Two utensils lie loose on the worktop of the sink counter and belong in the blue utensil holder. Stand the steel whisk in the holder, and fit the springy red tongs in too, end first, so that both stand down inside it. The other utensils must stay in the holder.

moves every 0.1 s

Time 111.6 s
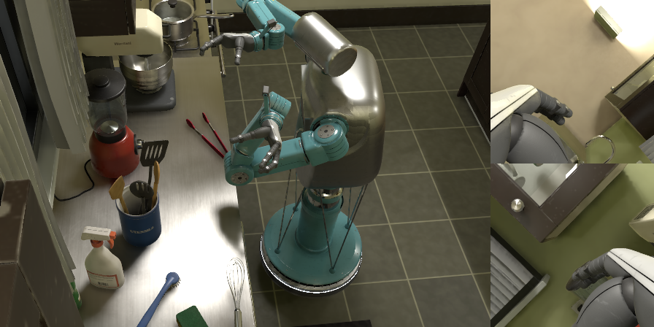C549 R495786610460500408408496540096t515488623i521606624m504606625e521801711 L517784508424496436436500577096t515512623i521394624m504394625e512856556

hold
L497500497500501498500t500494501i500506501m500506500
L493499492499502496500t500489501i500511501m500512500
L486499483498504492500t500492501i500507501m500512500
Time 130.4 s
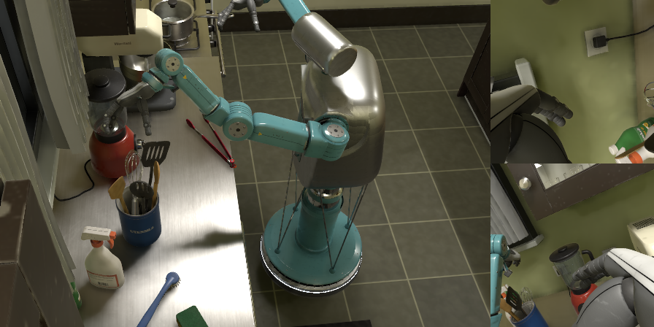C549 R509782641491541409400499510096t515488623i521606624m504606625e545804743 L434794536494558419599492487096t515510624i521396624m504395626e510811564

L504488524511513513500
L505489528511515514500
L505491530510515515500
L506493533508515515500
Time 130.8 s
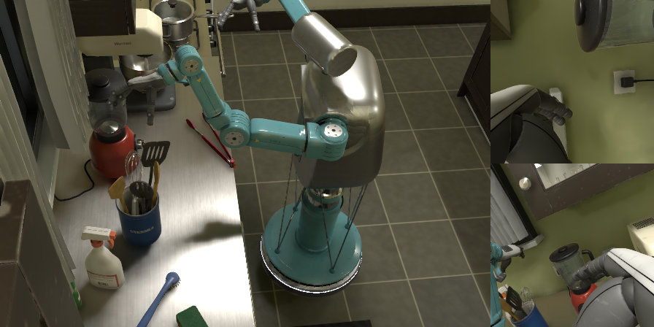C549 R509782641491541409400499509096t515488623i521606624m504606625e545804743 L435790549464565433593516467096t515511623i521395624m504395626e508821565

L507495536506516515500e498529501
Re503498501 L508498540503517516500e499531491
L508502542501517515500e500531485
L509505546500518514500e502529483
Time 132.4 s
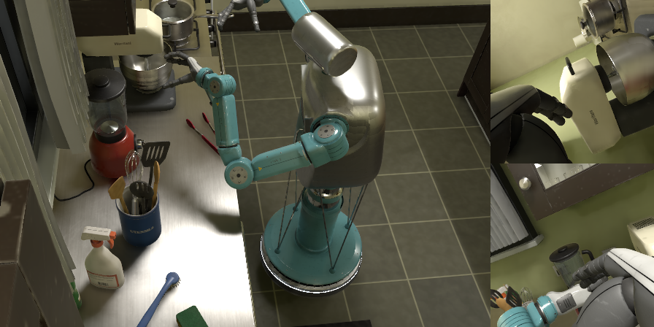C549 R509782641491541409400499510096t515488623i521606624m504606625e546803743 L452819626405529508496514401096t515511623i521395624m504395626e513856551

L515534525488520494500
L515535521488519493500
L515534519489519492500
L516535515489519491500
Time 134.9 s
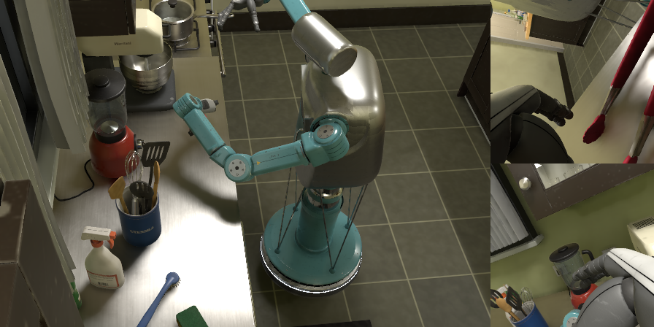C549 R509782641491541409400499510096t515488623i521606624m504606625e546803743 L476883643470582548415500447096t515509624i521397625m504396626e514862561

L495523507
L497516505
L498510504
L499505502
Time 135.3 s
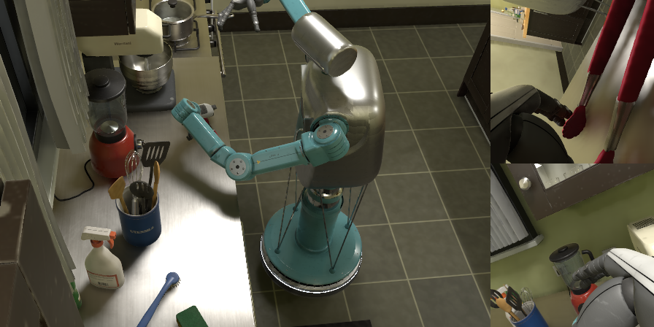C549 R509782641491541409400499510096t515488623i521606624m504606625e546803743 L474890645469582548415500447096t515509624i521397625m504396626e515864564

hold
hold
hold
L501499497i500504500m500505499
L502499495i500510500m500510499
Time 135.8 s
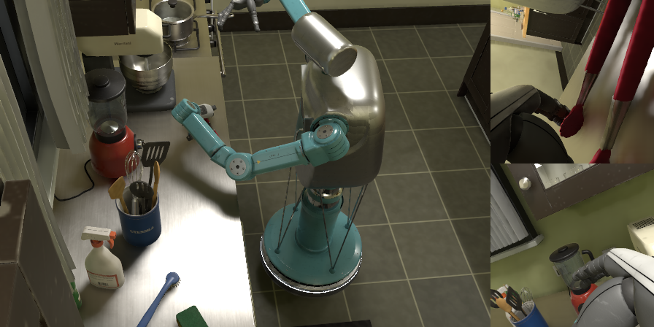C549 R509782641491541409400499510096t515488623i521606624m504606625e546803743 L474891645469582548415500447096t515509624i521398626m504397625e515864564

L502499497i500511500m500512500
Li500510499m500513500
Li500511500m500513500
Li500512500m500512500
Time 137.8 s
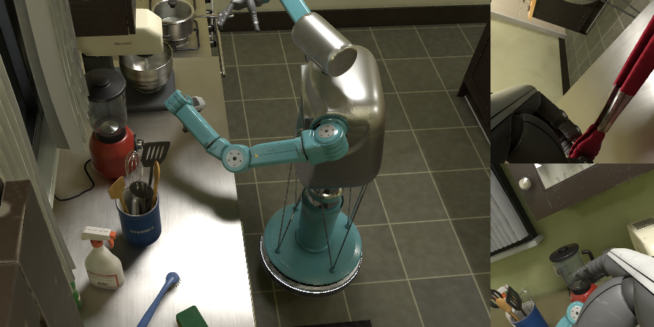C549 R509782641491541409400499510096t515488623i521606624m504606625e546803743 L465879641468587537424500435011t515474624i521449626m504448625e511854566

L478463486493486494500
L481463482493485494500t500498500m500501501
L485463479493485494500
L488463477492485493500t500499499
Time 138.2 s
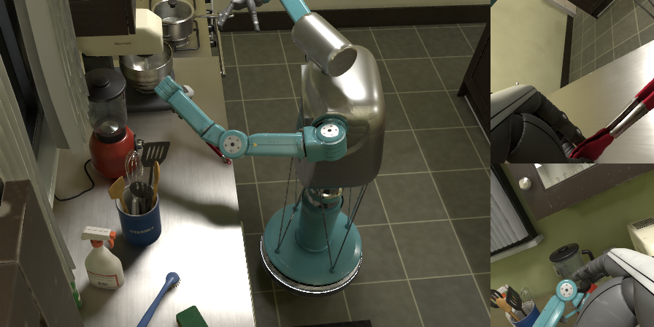C549 R509782641491541409400499510096t515488623i521606624m504606625e546803743 L457864633471593521439499421010t515475625i521450625m504450626e508840568

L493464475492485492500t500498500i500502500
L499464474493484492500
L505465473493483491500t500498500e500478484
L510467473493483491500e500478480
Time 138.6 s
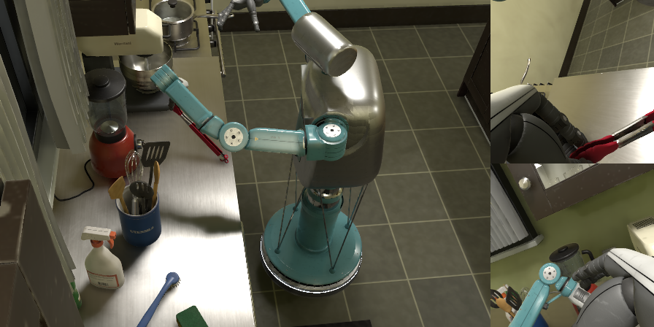C549 R509782641491541409400499510096t515488623i521606624m504606625e546803743 L457849622479598505459496409011t515477625i521451625m504450626e507829564

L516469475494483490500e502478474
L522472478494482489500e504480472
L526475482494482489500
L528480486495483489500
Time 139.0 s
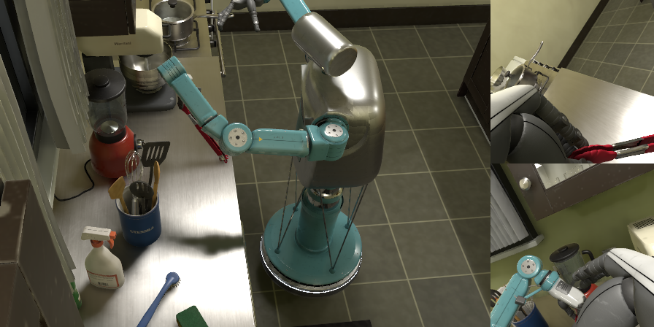C549 R509782641491541409400499509096t515488623i521606624m504606625e546803743 L466837612494600492483492402011t515477625i521451625m504450626e509821554

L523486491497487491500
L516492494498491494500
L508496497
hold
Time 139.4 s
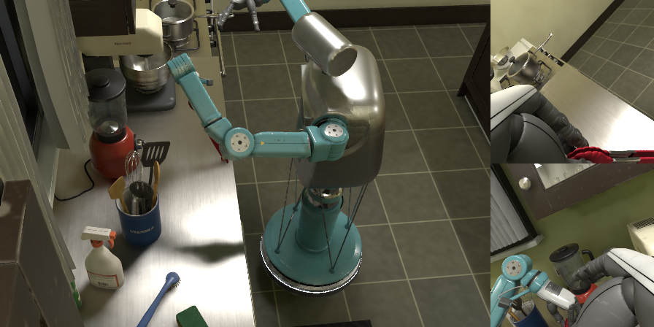C549 R509782641491541409400499510096t515488623i521606624m504606625e546803743 L474832609504599489496489401011t515477625i521452625m504450626e509820549

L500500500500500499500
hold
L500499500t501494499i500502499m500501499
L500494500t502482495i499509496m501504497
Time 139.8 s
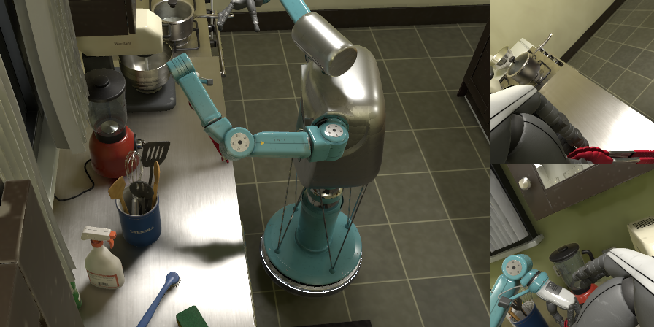C549 R509782641491541409400499510096t515488623i521606624m504606625e546803743 L474832609505599489496489401010t515476625i521452625m504450626e509820549

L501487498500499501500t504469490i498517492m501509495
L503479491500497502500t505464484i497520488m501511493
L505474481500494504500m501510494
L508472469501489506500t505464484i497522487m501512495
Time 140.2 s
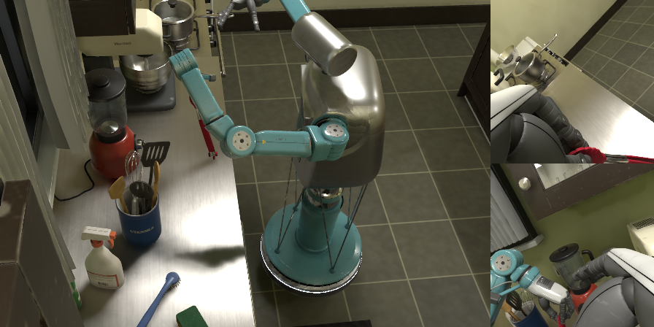C549 R509782641491541409400499509096t515488623i521606624m504606625e546803743 L475825605503599489501489401001t515470623i521455624m505453623e511816546

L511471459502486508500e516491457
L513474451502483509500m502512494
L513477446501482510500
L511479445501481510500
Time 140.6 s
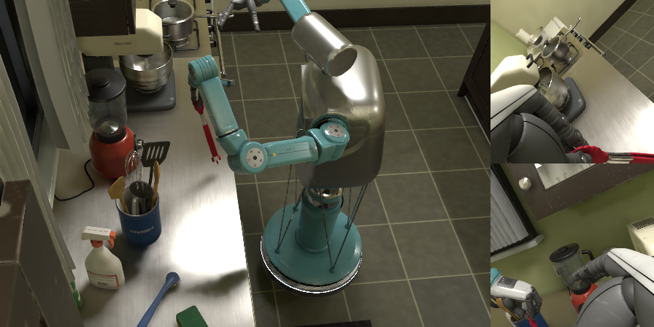C549 R509782641491541409400499509096t515488623i521606624m504606625e546803743 L479814585491599491525494403000t516470623i521454624m504454625e519814527

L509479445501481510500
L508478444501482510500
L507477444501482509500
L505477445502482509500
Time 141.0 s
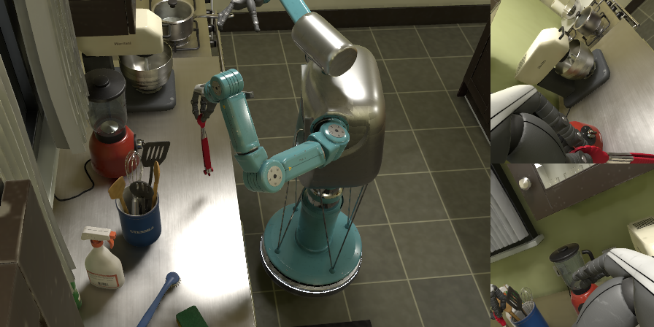C549 R509782641491541409400499509096t515488623i521606624m504606625e546803743 L482804561479597489551501414000t516470623i521454624m504454624e530813512

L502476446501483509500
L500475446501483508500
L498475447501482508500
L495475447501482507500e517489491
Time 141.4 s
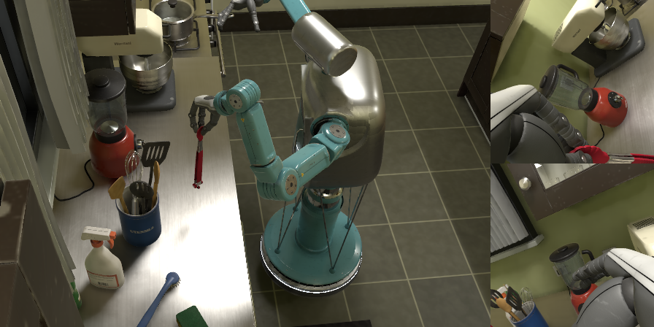C549 R509782641491541409400499509096t515488623i521606624m504606625e546803743 L482794538471594485571511430000t516470623i521454624m504454624e539812505

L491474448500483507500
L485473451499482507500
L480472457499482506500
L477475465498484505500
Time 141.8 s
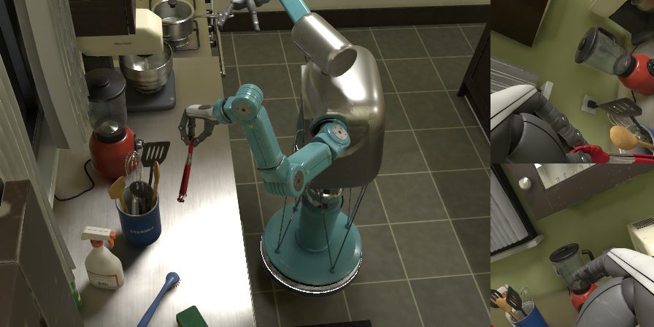C549 R509782641491541409400499510096t515488623i521606624m504606625e546803743 L477783517467592477585518451000t516469623i521454624m504454624e542805505

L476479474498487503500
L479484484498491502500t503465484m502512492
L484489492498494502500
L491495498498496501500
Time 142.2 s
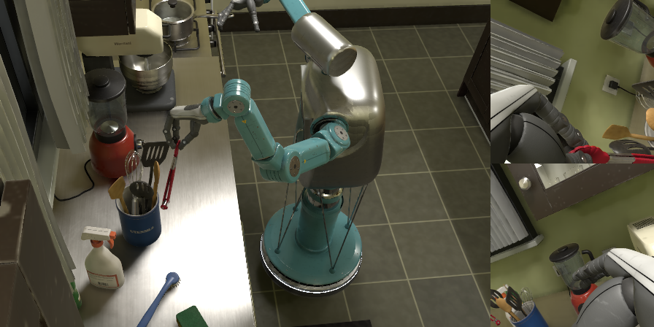C549 R509782641491541409400499510096t515488623i521606624m504606625e546803743 L469776508468590471591520463000t516469623i521454624m504454624e539798511

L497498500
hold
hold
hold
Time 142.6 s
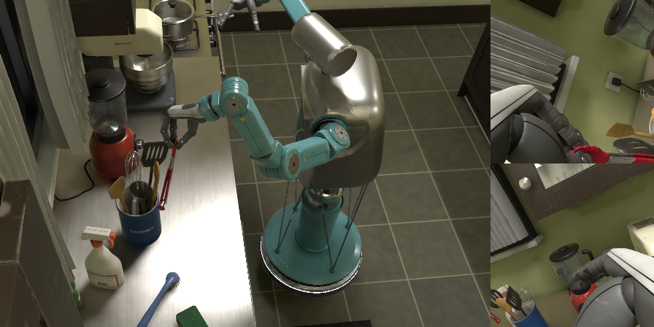C549 R509782641491541409400499510096t515488623i521606624m504606625e546803743 L468776508468590469591520464000t516469623i521454624m504454624e539797512

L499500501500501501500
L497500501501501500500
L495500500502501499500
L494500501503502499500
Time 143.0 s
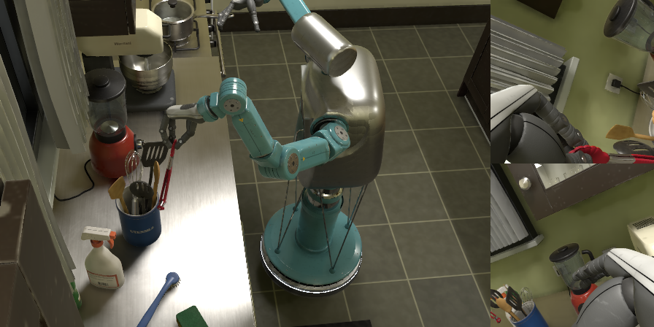C549 R509782641491541409400499510096t515488623i521606624m504606625e546803743 L467776508468590471591520464000t516469623i521454624m504454624e538797513

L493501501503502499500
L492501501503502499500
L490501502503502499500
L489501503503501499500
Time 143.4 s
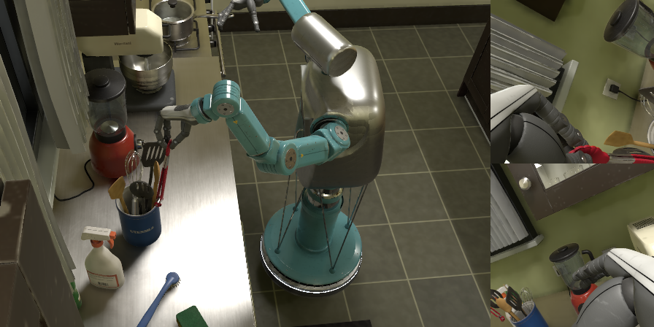C549 R509782641491541409400499510096t515488623i521606624m504606625e546803743 L463776509469592476590520462000t516469623i521454624m504454624e536795516

L486501505502501500500
L484502506
L483504507500500500500
L483506508
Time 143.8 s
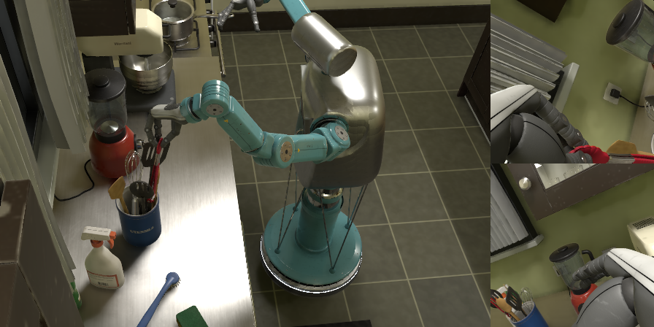C549 R509782641491541409400499510096t515488623i521606624m504606625e546803743 L457778511469593478590521461000t516469623i521454624m504454624e534793520

L484509508t502465484i497522487m502513492
L485511507
L488512504
L492513503
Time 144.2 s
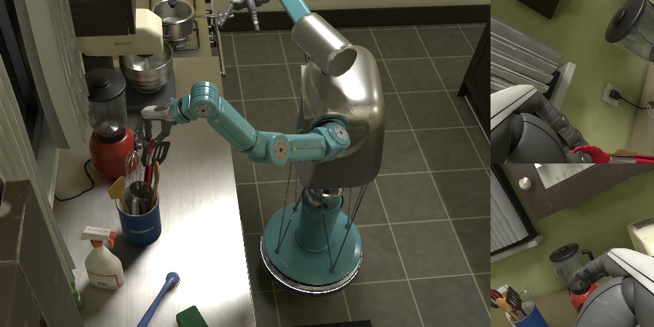C549 R509782641491541409400499510096t515488623i521606624m504606625e546803743 L450782514470593478590520462000t516469623i521454624m504454625e531795522

L495511502
L497508501
L499503501
hold
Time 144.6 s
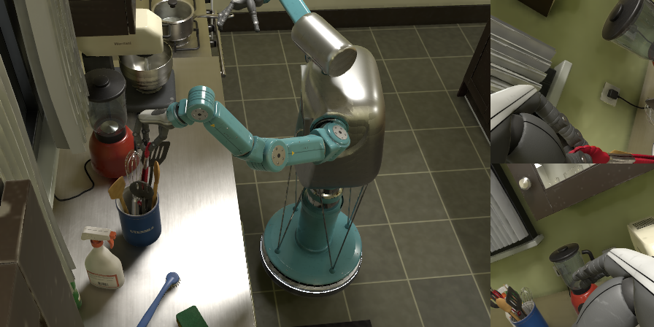C549 R509782641491541409400499510096t515488623i521606624m504606625e546803743 L449786514469593478590521462000t516469623i521454624m504454625e530799520

hold
L500504500
L499509500501500499500
L498516499
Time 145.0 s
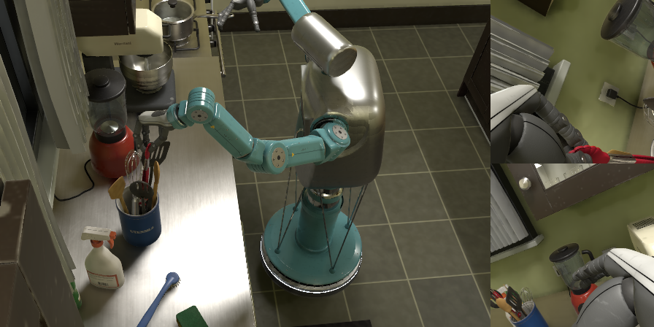C549 R509782641491541409400499510096t515488623i521606624m504606625e546803743 L449788514470593479590520462000t516469623i521454624m504454625e530800519

L497521500502500499500
L496525499e503519486
L496527500
L497527500501500500500t502465484i497521488m502514491
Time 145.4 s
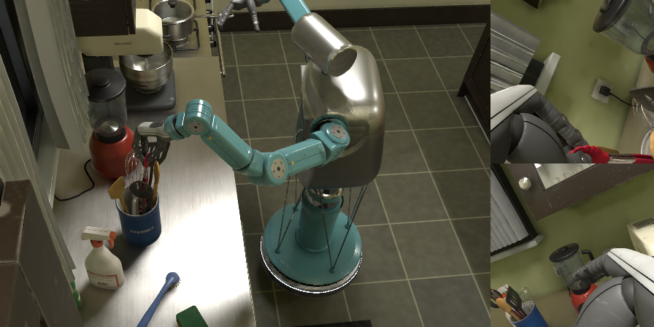C549 R509782641491541409400499510096t515488623i521606624m504606625e546803743 L447798514471594480590520462000t516469623i521454624m504454625e531808514

L498527501
L498527502
L498526502501501499500
L498523501
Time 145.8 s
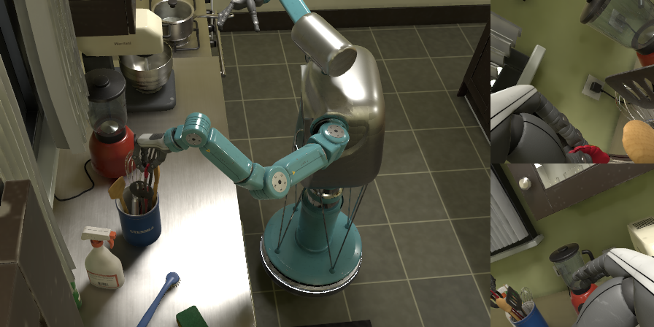C549 R509782641491541409400499510096t515488623i521606624m504606625e546803743 L446810515471594481590520462000t516469623i521454624m504455624e532817509

L499520501
L499518501
L500516500
L500513500
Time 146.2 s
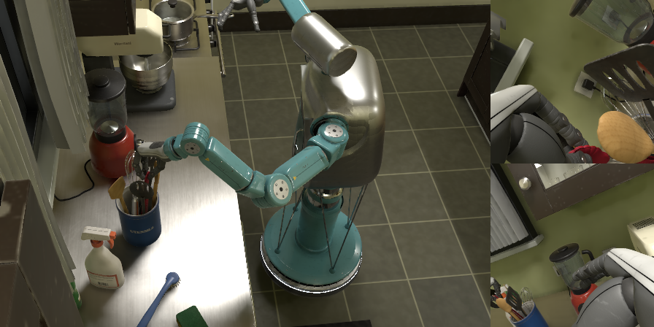C549 R509782641491541409400499510096t515488623i521606624m504606625e546803743 L446818515471594482590520462000t516469623i521454624m504455624e534822506

L500510501
L500509501
L500508500
L500506500
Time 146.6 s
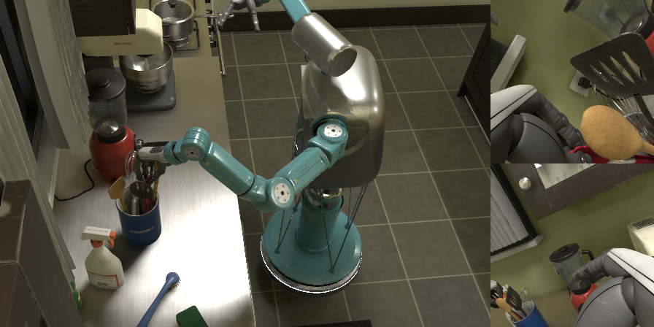C549 R509782641491541409400499510096t515488623i521606624m504606625e546803743 L445822515471594482590520462000t516469623i521454624m504455624e536825505

L500503500
hold
L500501500t501465484i497520489m502514490
hold
hold
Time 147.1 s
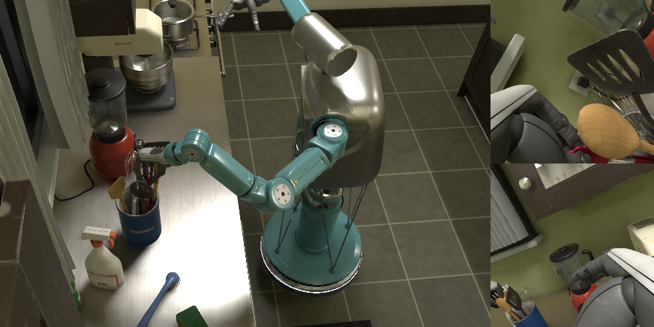C549 R509782641491541409400499510096t515488623i521606624m504606625e546803743 L446823515471594482590520462000t516469623i521454624m504454624e536825505

Lt500481494i498511495m501508495
R500500500 L499500500t501500500i500501500m499500500
Lt500501500i500499500m500499500
Lt500500499i498497501m500498500
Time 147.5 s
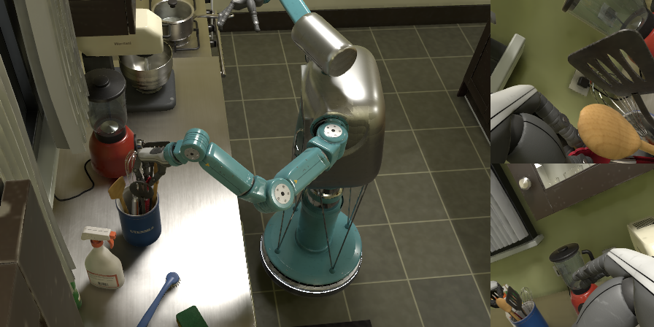C549 R509782641491541409400499510096t515488623i521606624m504606625e546803743 L445823515471594482590520462004t516473624i522455624m504453625e536825505

Lt500500499i499497501m500498500
Lt500501499i500495501m500497500
Lt500505500i499484500m500490499
Lt500510500i501474498m499473501
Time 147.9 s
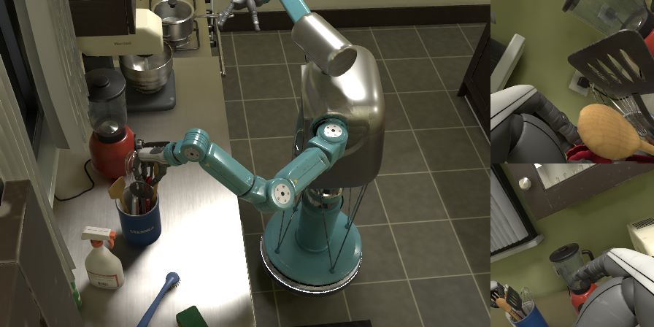C549 R509782641491541409400499510096t515488623i521606624m504606625e546803743 L445823515471594482590520462018t515478624i521446626m504446625e536825505

Lt500515500i500466495m500470499
Lt500520500i498466494m501470497
Lt500523499i497470495m503474495
Lt500524497i499485500m503474494
